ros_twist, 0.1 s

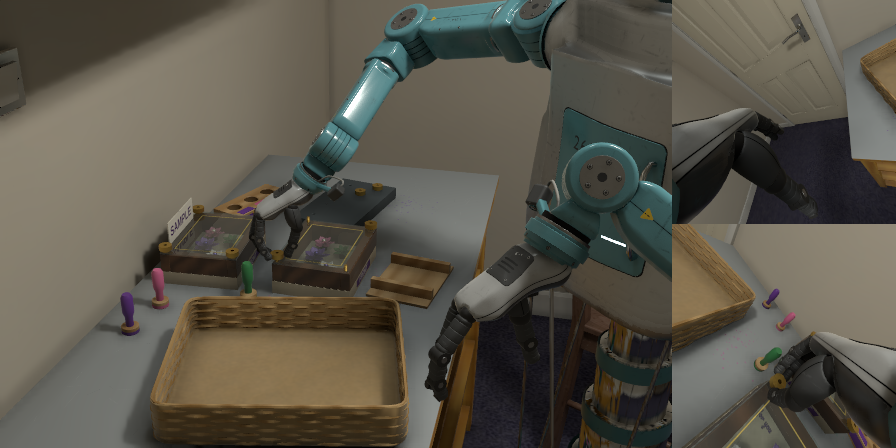R 436 -466 865, -1 -1 -100, 92 -39 0, 21, tips 15 30 124, 24 65 126, 6 66 126. L 478 233 1056, 0 0 -100, -100 0 0, 96, tips 15 12 123, 21 -106 124, 4 -106 125. Base. Camera 917 809 1547, -39 -82 -42, -90 43 -1

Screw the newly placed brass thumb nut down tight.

right_twist: {linear: {x: 0.005, y: -0.001, z: -0.007}, angular: {x: 0.00, y: 0.00, z: -1.05}}
right_gripper: {position: 0.004}
right_thumb: {thumb_x: 0.008, thumb_y: 0.074, thumb_z: -0.017}
right_index: {index_x: -0.010, index_y: -0.040, index_z: 0.001}
right_middle: {middle_x: 0.000, middle_y: -0.034, middle_z: -0.011}
left_twist: {linear: {x: 0.000, y: 0.000, z: 0.000}, angular: {x: 0.00, y: 0.00, z: 0.00}}
left_gripper: {position: 0.096}
left_thumb: {thumb_x: 0.000, thumb_y: 0.000, thumb_z: 0.000}
left_index: {index_x: 0.000, index_y: 0.000, index_z: 0.000}
left_middle: {middle_x: 0.000, middle_y: 0.000, middle_z: 0.000}
cmd_vel: {linear: {x: 0.000, y: 0.000}, angular: {z: 0.00}}
